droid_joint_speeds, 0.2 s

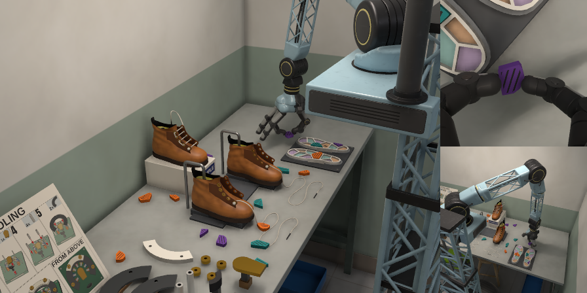R joints 46 66 7 108 -28 7 -59, 505 -355 54, 4 3 -100, 72 70 5, 22, tips 0 -26 158, 30 112 166, 0 19 161, -30 112 166. Torso joints 793. Camera -323 1329 945, 51 -73 -45, -83 -55 -3

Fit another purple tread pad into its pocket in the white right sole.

[0.16, 0.00, -0.16, 0.12, 0.52, -0.22, 0.60, 0.95, 0.000, 0.000, 0.000, 0.000, 0.000, 0.000, 0.000, 0.000, 0.000, 0.000, 0.000, 0.000, 0.000]
